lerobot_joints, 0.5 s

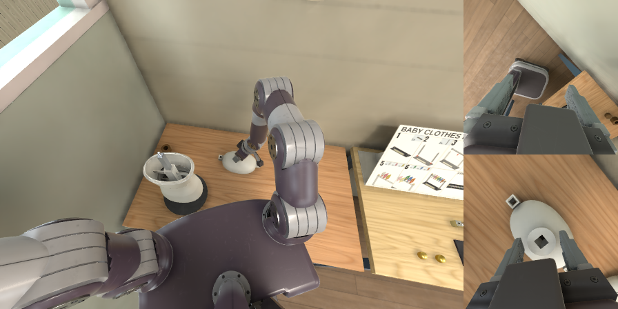R joints 6 46 38 94 -44 -18 5, 444 -182 87, 29 19 -94, 54 -84 0, 64. L joints 98 2 22 130 -1 24 1, 23 446 309, -1 4 -100, 99 14 -1, 94. Torso joints 749. Base. Camera 5 -17 908, 48 -13 -87, -27 -96 0
{"right_j1.pos": 6.3, "right_j2.pos": 46.0, "right_j3.pos": 37.6, "right_j4.pos": 94.2, "right_j5.pos": -43.8, "right_j6.pos": -18.4, "right_j7.pos": 4.7, "right_grip.pos": 69, "left_j1.pos": 98.2, "left_j2.pos": 2.2, "left_j3.pos": 22.0, "left_j4.pos": 130.1, "left_j5.pos": -0.7, "left_j6.pos": 23.5, "left_j7.pos": 0.6, "left_grip.pos": 100, "t1.pos": 749.3, "forward.pos": 0.0, "left.pos": 0.0, "turn_left.pos": 0.0}

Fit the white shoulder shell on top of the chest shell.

{"right_j1.pos": 5.6, "right_j2.pos": 49.1, "right_j3.pos": 37.7, "right_j4.pos": 90.9, "right_j5.pos": -42.7, "right_j6.pos": -18.5, "right_j7.pos": 4.3, "right_grip.pos": 69, "left_j1.pos": 98.2, "left_j2.pos": 2.3, "left_j3.pos": 22.0, "left_j4.pos": 130.1, "left_j5.pos": -0.8, "left_j6.pos": 23.5, "left_j7.pos": 0.7, "left_grip.pos": 100, "t1.pos": 749.3, "forward.pos": -0.1, "left.pos": 0.3, "turn_left.pos": 0.0}
